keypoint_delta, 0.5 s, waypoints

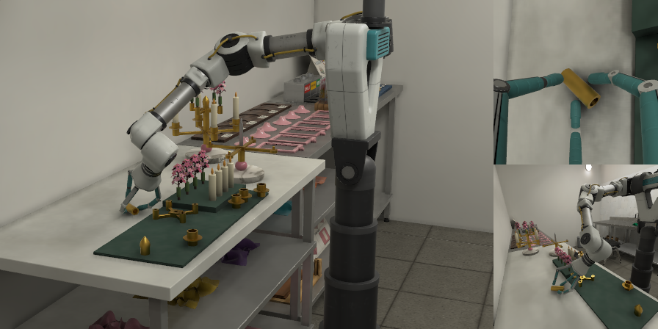R -339 703 2141, -39 71 59, 39 71 -59, 40, tips 0 -26 200, 23 13 199, -23 13 200. Base. Camera 728, 0 26 97, 100 0 0

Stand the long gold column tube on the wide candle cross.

R500505500504506495498495505t500506500i496497500m505497500 B500500500
